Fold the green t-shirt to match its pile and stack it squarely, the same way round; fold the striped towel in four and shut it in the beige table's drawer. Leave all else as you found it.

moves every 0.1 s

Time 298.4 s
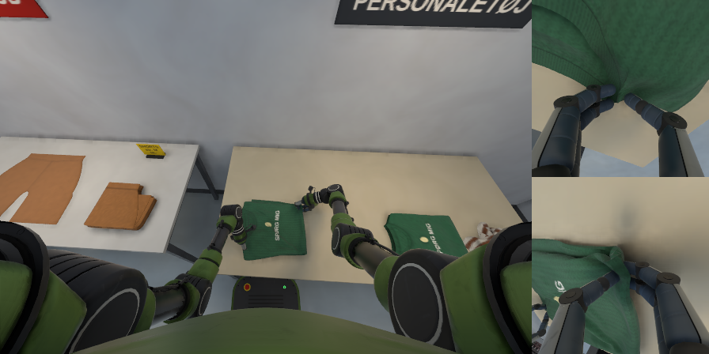C558 R549746351467594502594533496000t500492642i512509645m488509645e566649282 L470750307500600500539500408007t500511642i512488644m488486644e446658246 E500557

Lt500483492i500514495m500514495
L499500500t500492497i500508498m500508498
Lt500498501i500503500m500503500
L500501500t500502502i500500501m500500501
L500502500t500503503i500499502m500499502
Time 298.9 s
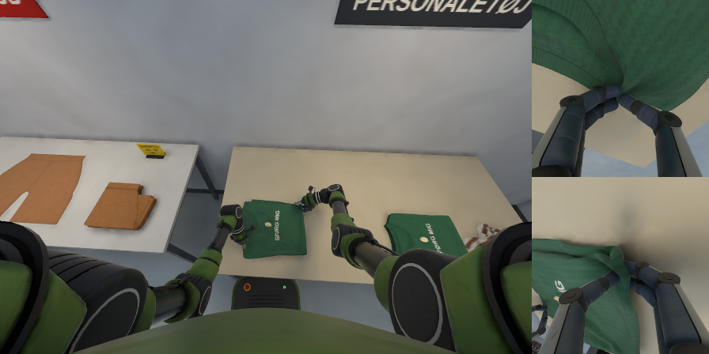C558 R549746351467594502594533496000t500492642i512509645m488509645e566649282 L470750307500600500539500408000t500506641i512492643m488491643e446658247 E500557

L500503500t500504503i500498502m500498502
Lt500504503i500496502
L499502499t500504502i500496502m500497502
hold
L499501500t500505502i500494503m500496502
hold
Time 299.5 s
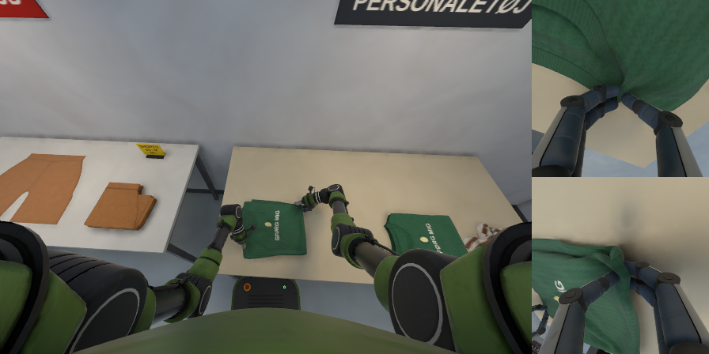C558 R548746351467594502594533496000t500492642i512509645m488509645e566649282 L469750308500600500539500408002t500510643i512492644m488490645e446658247 E500557

L499502500t500505503m500496502
L499502500t500501501i500498502m500499501
L499502500t500494498i500503500m500505499
L499502500t500487494i500509497m500510496
Lm500510496
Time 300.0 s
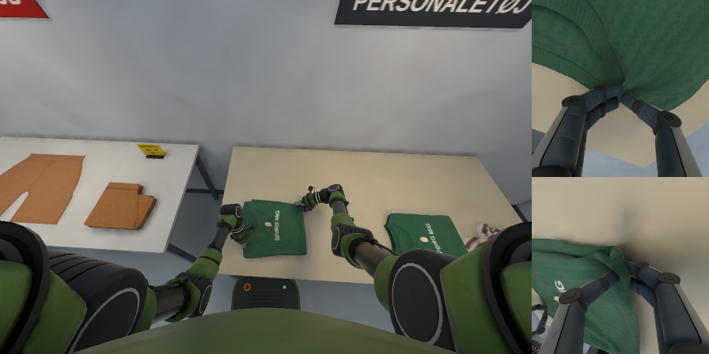C558 R549746351467594502594533496000t500492642i512509645m488509645e566649282 L469750308500600500539500408000t500507643i512494644m488492645e446658248 E500557

Lt500487494i500510496m500511496
L499501499m500510496
L499501500t500480488i500516492m500516492
Lt500478486i500518491m500518490
Lt500477486
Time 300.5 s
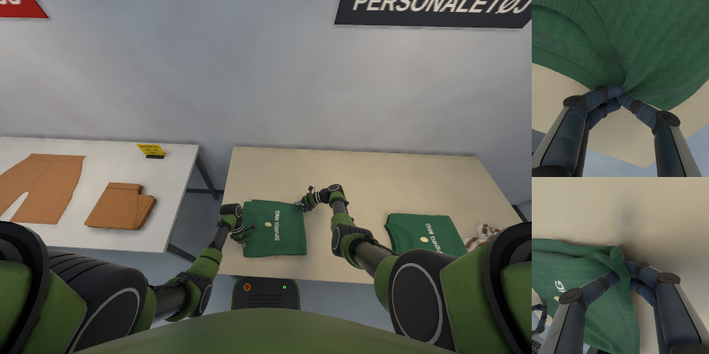C558 R548746351467594502594533496000t500492642i512509645m488509645e566649282 L469750309500600500539500408000t500506642i512495644m488495644e446658248 E500557

L499502500
Lt500478487m500517491
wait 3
L500496500501500500500
L500491500503499499500
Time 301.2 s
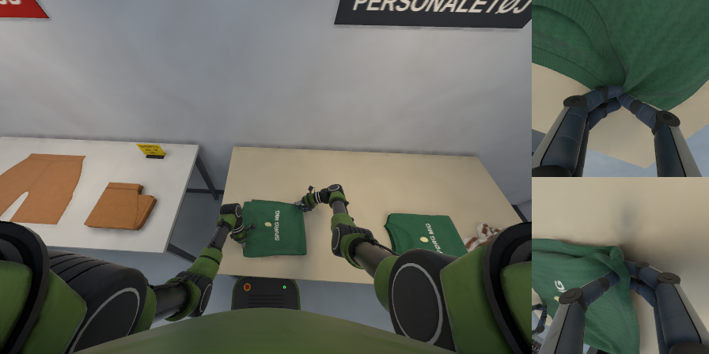C558 R548746351467594502594533496000t500492642i512509645m488509645e566649282 L469750309500600500539500408000t500506642i512495644m488495644e446658248 E500557

L500486501505499499500
L501481501507500499500
L502478503508500499500
L503477505509501499500
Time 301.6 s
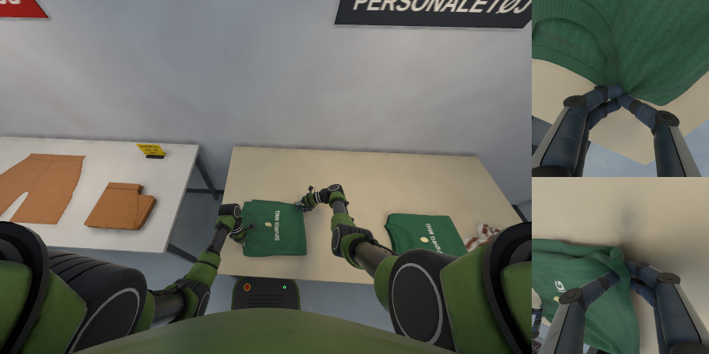C558 R549746351467594502594533496000t500492642i512509645m488509645e566649281 L470744310501600507540506408000t500505642i512494644m488495644e445658242 E500557

L504477507510501500500
L504478509510501500500
L504480508509501500500
L504482508508501499500i500518491
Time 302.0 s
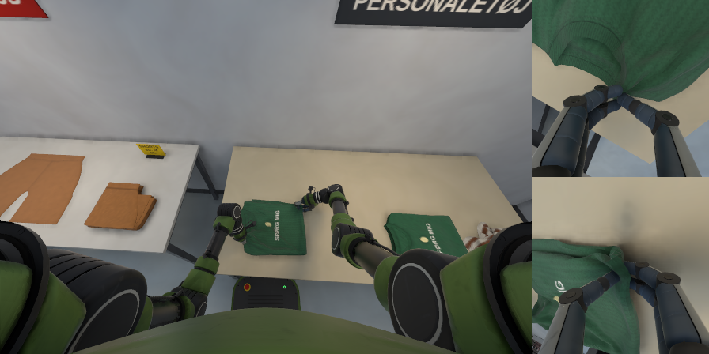C558 R549746351467594502594533496000t500492642i512509645m488509645e566649282 L471737313501598518539516409000t500505642i512494644m488495644e444658237 E500557

hold
L501494502
hold
L500499500
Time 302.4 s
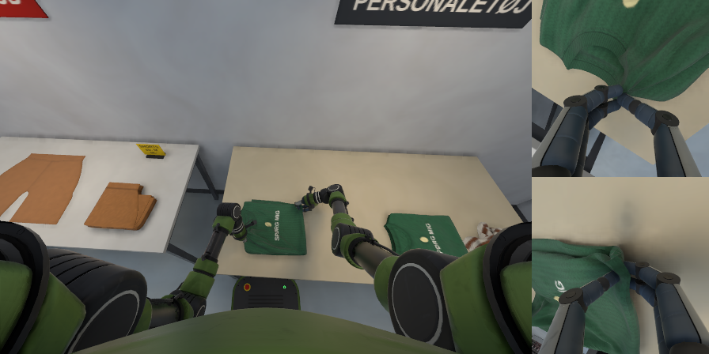C558 R549746351467594502594533496000t500492642i512509645m488509645e566649282 L472734314502598522538520410000t500505642i512495644m488495644e444658236 E500557

hold
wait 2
L502495501502501501500
L505490504504502501500
L508484507506502501500
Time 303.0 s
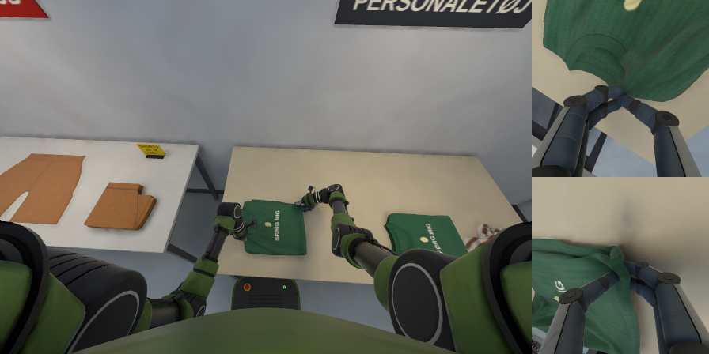C558 R549746351467594502594533496000t500492642i512509645m488509645e566649282 L472733315502597524537521410000t500505642i512495644m488495644e444658236 E500557

L509480509506503501500
L510478511507503501500
L512476513507504501500
L514475516508504500500
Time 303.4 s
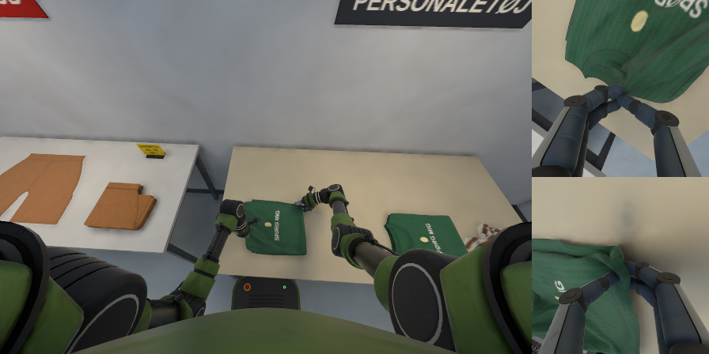C558 R549746351467594502594533496000t500492642i512509645m488509645e566649282 L476726319501595531534528410000t500505642i512495644m488495644e443658235 E500557

L516475518508505501500
L518477519507505501500m500518491
L519479520507505501500
L519482520506505501500
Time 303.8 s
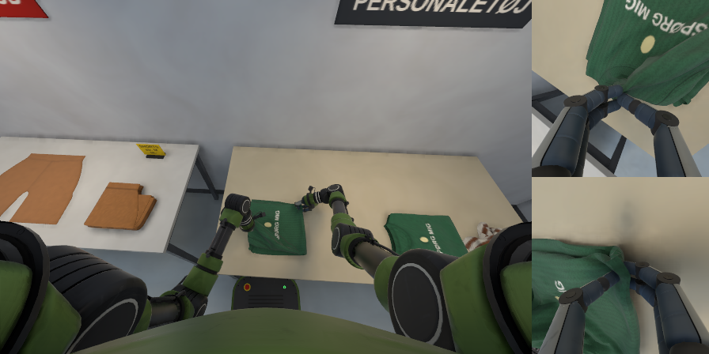C558 R549746351467594502594533496000t500492642i512509645m488509645e566649282 L481718325502592538528536411000t500505641i512495644m488495644e444658239 E500557

L519485521506505502500
L518488520504505502500
L517491519504504502500t500479487
L514493516503504501500
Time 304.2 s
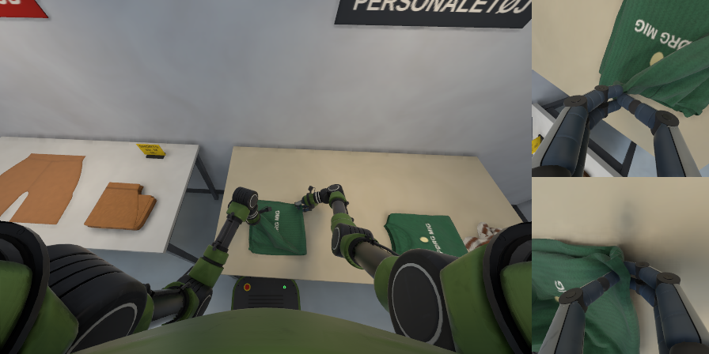C558 R549746351467594502594533496000t500492642i512509645m488509645e566649282 L488714333502590543523542412000t500504641i512495644m488495644e447658245 E500557

L512494513503503501500
L508496508
L504498504
hold
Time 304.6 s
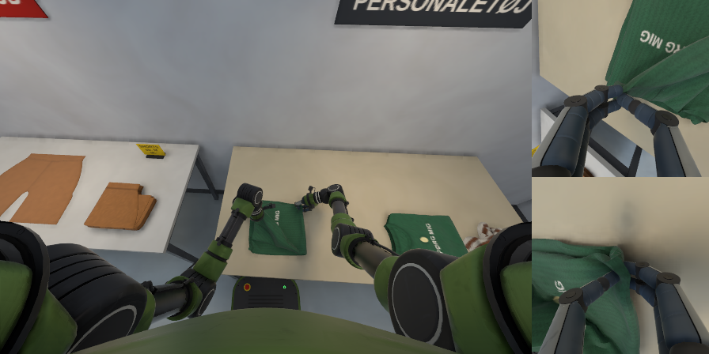C558 R548746351467594502594533496000t500492642i512509645m488509645e566649281 L491713336503589545520544412000t500504641i512495644m488495644e448658248 E500557

hold
hold
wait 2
L500505502
L500510505501501500500
